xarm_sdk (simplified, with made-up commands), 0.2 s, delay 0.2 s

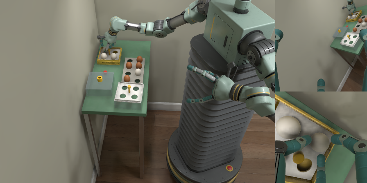R 524 -653 66, 31 -30 -90, -40 -90 16, 43, tips 0 -29 147, 26 14 147, -25 14 147. L 367 248 483, 51 -83 -21, -86 -48 -17, 142, tips 0 82 147, 71 -41 147, -71 -41 147. Base. Camera 836 913 1217, -23 -67 -71, -94 34 -1
right.set_servo_cartesian([523.9, -653.5, 66.4, 169.8, -23.4, -19.7])
right.set_gripper_position(256)
right.move_thumb(0.0, -29.2, 146.8)
right.move_index(26.1, 14.4, 147.0)
right.move_middle(-25.3, 14.4, 146.6)
left.set_servo_cartesian([366.6, 248.2, 483.1, -141.9, -74.4, -97.7])
left.set_gripper_position(850)
left.move_thumb(0.0, 82.0, 146.6)
left.move_index(71.1, -41.0, 146.5)
left.move_middle(-71.1, -41.0, 146.5)
base.move(0.0, 0.0, 0.0)

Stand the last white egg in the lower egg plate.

right.set_servo_cartesian([488.6, -580.5, 116.4, 167.6, -23.1, -12.4])
right.move_thumb(0.0, -29.2, 147.0)
right.move_index(25.2, 14.4, 147.0)
right.move_middle(-25.6, 14.4, 146.6)
left.set_servo_cartesian([366.0, 248.2, 483.3, -141.5, -74.4, -98.0])
base.move(-0.1, -0.1, 0.0)
